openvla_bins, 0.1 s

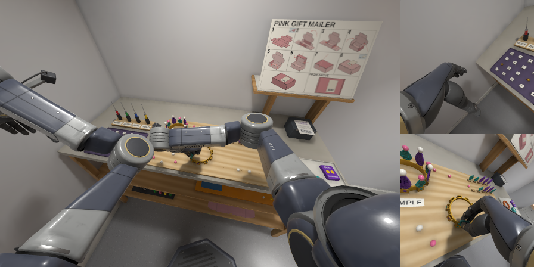R -44 92 637, 2 66 75, 77 -49 41, 0, tips 14 37 124, 24 50 125, 5 51 125, -10 43 56, -22 41 51. L -509 -1 444, 0 71 71, 89 32 -32, 96, tips 15 12 123, 21 -106 124, 4 -106 125, -13 -107 122, -28 -104 102. Base. Camera 594, 0 -70 -71

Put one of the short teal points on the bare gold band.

128 129 129 128 128 128 0 128 128 128 128 128 128 128 128 128 128 128 128 128 128 128 128 128 128 128 128 128 255 128 128 128 128 128 128 128 128 128 128 128 128 128 128 128 128 128 128
